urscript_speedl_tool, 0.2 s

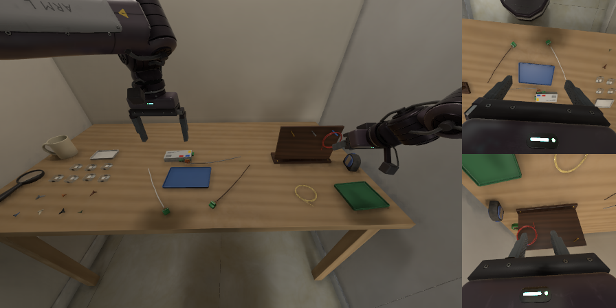R 388 314 445, -2 74 68, -100 -1 -2, 48. L -193 243 397, 0 100 0, -100 0 -2, 110. Base. Camera 1289, 0 61 79, 100 0 0

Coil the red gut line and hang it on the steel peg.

speedl(in_tool([-0.041, -0.118, 0.122, -0.01, -0.70, -0.01]), a=5) # right
rq_move(166) # right
speedl(in_tool([0.000, 0.000, 0.000, 0.00, 0.00, 0.00]), a=5) # left
rq_move(0) # left
set_base([0.000, 0.000, 0.00])
